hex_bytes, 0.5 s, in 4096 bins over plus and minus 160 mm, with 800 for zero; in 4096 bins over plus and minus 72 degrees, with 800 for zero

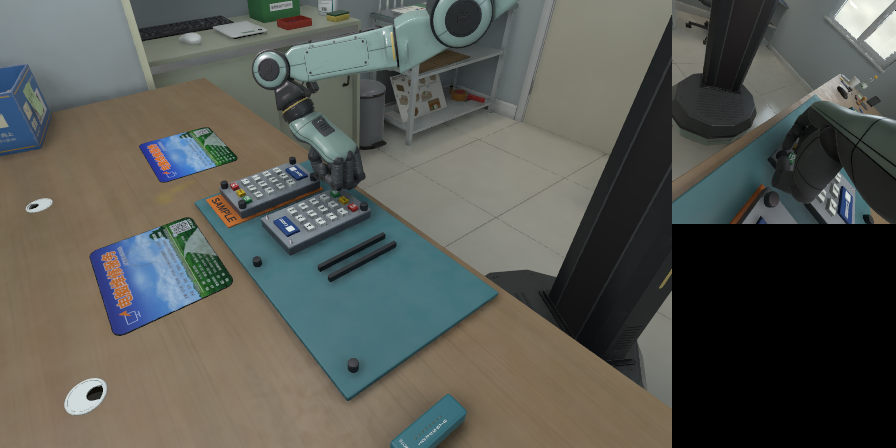R -10 483 736, 1 100 -1, 81 -1 -59, 5, tips 22 39 129, 24 73 131, 8 53 89, -13 48 79. Base. Camera 522, -2 62 78, 100 2 0

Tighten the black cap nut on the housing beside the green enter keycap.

7FE8038058007FC996FFF7FF8388008007C7801800800800800800800800800800
